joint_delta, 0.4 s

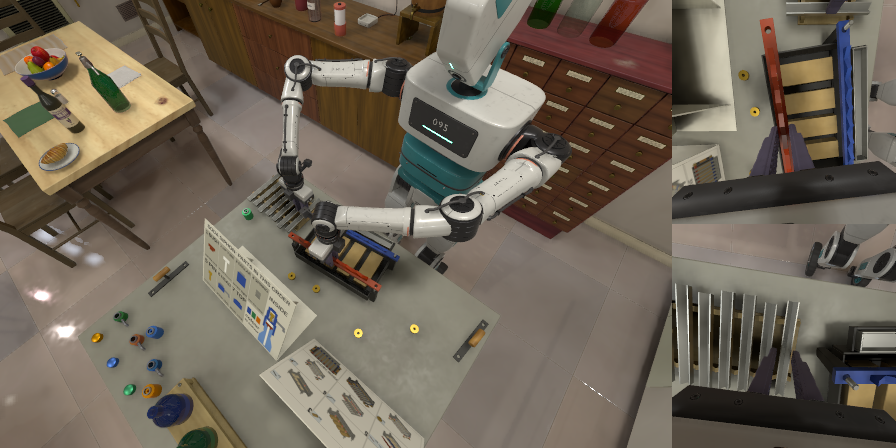R joints 97 49 -124 95 93 -61 38, 468 -296 55, -1 1 -100, -10 99 1, 28. L joints 93 -3 -104 52 -79 81 -22, 549 -24 152, 0 0 -100, -97 -24 0, 19. Torso joints 397. Base. Camera 755 276 986, -31 -40 -86, -73 68 -5

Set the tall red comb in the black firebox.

R497501499501495505502499 L499500500501499498501481 B500500500
